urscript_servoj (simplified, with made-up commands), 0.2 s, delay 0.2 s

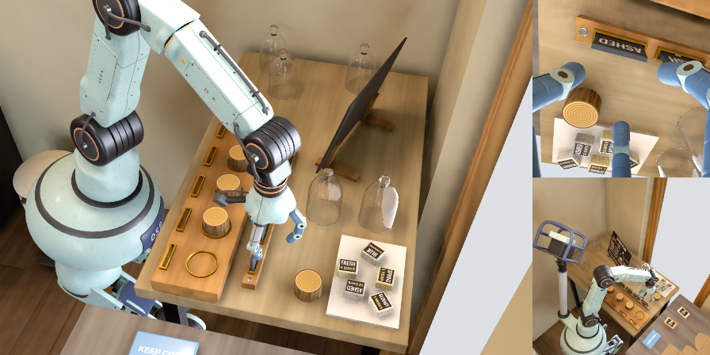R joints 25 4 107 6 60 -103, 368 -168 99, -1 1 -100, 26 97 0, 69, tips 0 -43 147, 37 22 147, -37 21 147. Torso joints 149. Base. Camera 524 -864 1013, -16 67 -72, 97 23 0
servoj([0.4421, 0.0620, 1.8753, 0.0991, 1.0401, -1.7986])
rq_move(131)
set_thumb([0.000, -0.043, 0.147])
set_index([0.037, 0.022, 0.147])
set_middle([-0.037, 0.021, 0.147])
set_torso([0.149])
set_base([0.000, 0.000, 0.0000])

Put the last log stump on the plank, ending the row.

servoj([0.4315, 0.2901, 1.6063, 0.0982, 1.0704, -1.8554])
set_base([0.000, 0.000, -0.0001])
